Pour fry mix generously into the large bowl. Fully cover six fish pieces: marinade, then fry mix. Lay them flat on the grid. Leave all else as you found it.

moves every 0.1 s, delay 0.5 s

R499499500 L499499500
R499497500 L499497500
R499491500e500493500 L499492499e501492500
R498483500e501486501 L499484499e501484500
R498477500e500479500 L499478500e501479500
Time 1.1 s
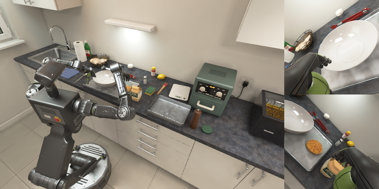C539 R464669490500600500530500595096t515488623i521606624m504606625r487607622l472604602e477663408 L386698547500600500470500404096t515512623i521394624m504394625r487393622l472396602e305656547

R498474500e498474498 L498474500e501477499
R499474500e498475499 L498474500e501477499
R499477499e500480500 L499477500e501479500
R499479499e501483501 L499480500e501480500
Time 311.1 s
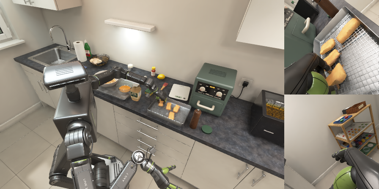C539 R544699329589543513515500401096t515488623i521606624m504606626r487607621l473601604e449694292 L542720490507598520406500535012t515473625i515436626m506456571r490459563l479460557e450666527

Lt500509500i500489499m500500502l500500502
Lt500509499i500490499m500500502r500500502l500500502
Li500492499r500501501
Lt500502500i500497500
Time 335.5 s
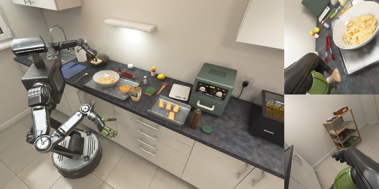C539 R457699412590542512513500401096t515488623i521606624m504606626r487607621l473601604e361695376 L378690625507598520405500531004t515466624i516439626m507455563r490458557l478458551e279652618

Lm499500503l501501502
Lr500500502
Lt501497500l500500502
Lm500500501r500500501
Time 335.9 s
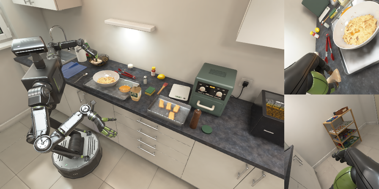C539 R457699412590542512513500401096t515488623i521606624m504606626r487607621l473601604e361695376 L378690625507598520405500531005t515467625i515438626m507457568r490459560l479460555e279652618

Li501503500m500500501r500500501l500500501
Li500503500 B502497500
Lt500497499 B506491500
Lt500496499i500504499 B512483500
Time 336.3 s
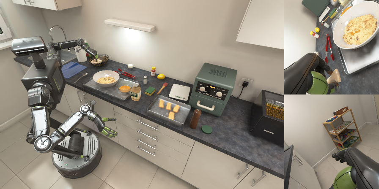C539 R457699412590542512513500401096t515488623i521606624m504606626r487607621l473601604e361695376 L378690625507598520405500531005t514468625i515438626m506457571r490459563l479461557e279652618

Lm500500501 B517475500
Lr500500501 B521469501
B524463501
B528458500
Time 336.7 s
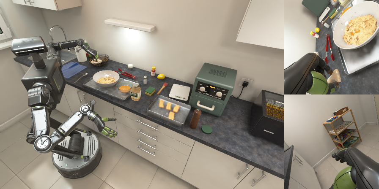C539 R457698412590542512513500401096t515488623i521606624m504606626r487607621l473601604e362695376 L378690625507598520405501531006t515468625i515437626m506457572r490459564l479461558e279652618

B531454500
B534450501
B536447501
L502499499 B538445500
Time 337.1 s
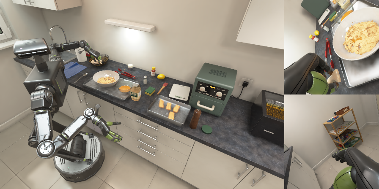C539 R467699401590542512513500401096t515488623i521606624m504606626r487607621l473601604e370694367 L388690615507598520405500531006t514468625i515438626m506457573r490459565l479461558e288652610

B538443500
B538443501
B538444501
B537446500
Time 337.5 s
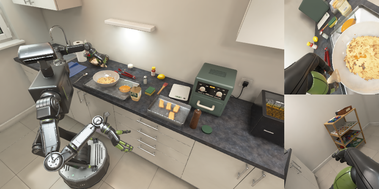C539 R485699384590542512514500401096t515488623i521606624m504606626r487607621l473601604e387695350 L406690597507598520405501531006t514468625i515438626m506457573r490459565l479461558e305652592

B535448500
B533451501
B530456501
B526461500
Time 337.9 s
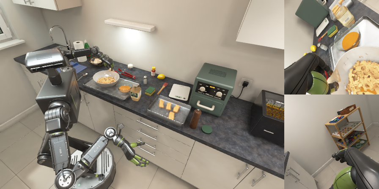C539 R507699362590543512514500401096t515488623i521606624m504606626r487607621l473601604e409695329 L427690575507598520405500531006t514468625i515438626m506457573r490459565l479461558e326652571

B522466500
B519472501
B514480501
B509487500
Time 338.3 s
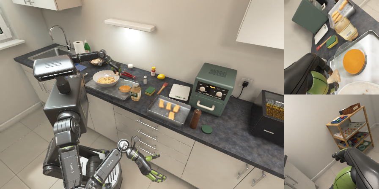C539 R527699343590543513514500401096t515488623i521606624m504606626r487607621l473601604e429695309 L447690556507598520405500531006t514468625i515438626m506457573r490459565l479461558e346652551

B504494500
hold
hold
hold
